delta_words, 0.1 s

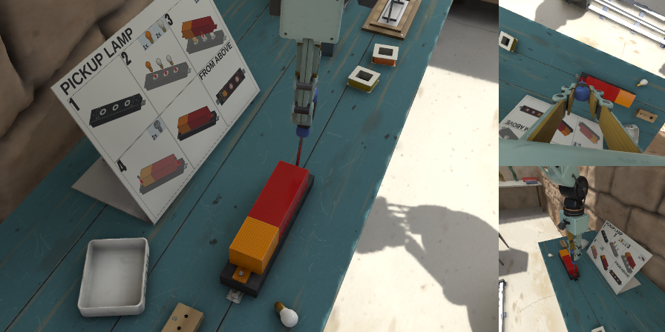R 91 596 671, 0 100 0, -18 0 -98, 30. Camera 801, 0 75 67, 100 0 0

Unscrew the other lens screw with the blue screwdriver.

R left 1 up 1 tipaway 0 close 30
